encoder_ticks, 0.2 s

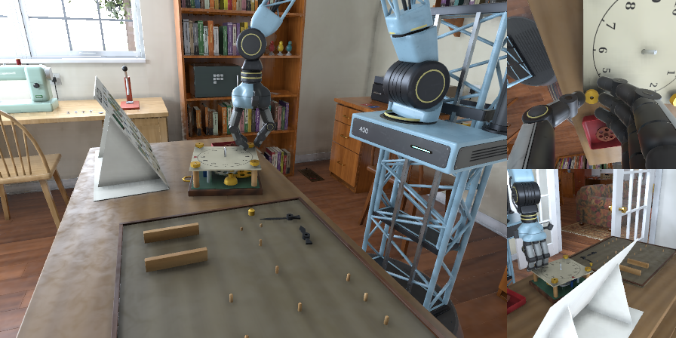R joints 15 19 -10 129 5 33 -7, 488 -196 101, 0 0 -100, 92 -38 0, 21, tips 0 -22 175, 30 17 177, 0 22 178, -30 17 177. Torso joints 475. Base. Camera 912 663 396, -42 -83 -38, -89 45 2
2219,2263,1934,3514,2109,2426,1973,21,0,-22,175,30,17,177,0,22,178,-30,17,177,475,0,0,2048

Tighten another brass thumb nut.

2165,2268,1871,3513,2147,2428,2214,6,0,-17,174,30,18,177,0,17,177,-30,17,176,475,0,0,2048
